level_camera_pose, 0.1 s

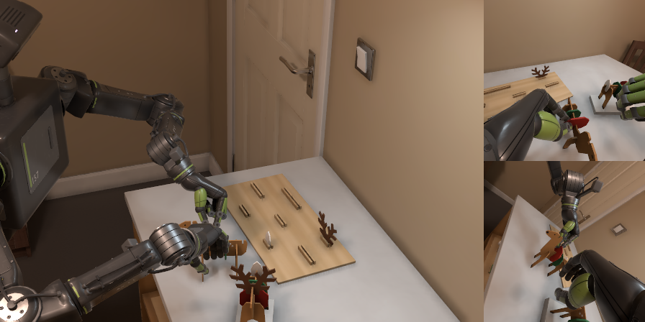R -69 1010 1188, 28 94 19, 18 -25 95, 22, tips 15 28 124, 21 65 125, 4 65 125, -12 66 122, -28 68 109. L -60 1031 1331, 6 78 -62, -98 -6 -18, 0, tips 15 -38 125, 17 -52 126, 6 -44 67, -10 -41 59, -22 -40 54. Base. Camera 1947, 0 53 84, 100 -1 0
R483753547528594519518475595022t500500500i500500500m500500500r500500500l500500500 L485758583506578438402494482000t500500500i500500500m500500500r500500500l500500500 B500500500

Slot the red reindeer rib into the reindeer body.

Rt500501500i500501500 L485759583t501493497i501506498
